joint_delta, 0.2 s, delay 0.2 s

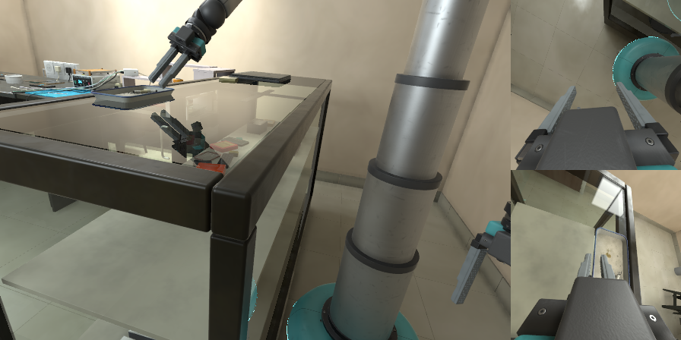R joints 17 60 -60 62 -11 18 40, 412 -386 973, 67 29 -69, 66 -66 36, 17. L joints -15 8 -11 37 0 -12 1, 79 236 716, 16 5 -99, -20 -98 -8, 78. Torso joints 546. Camera 546 327 1048, -46 -80 -38, -88 47 8

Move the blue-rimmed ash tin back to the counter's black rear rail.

R492476516466502510480500
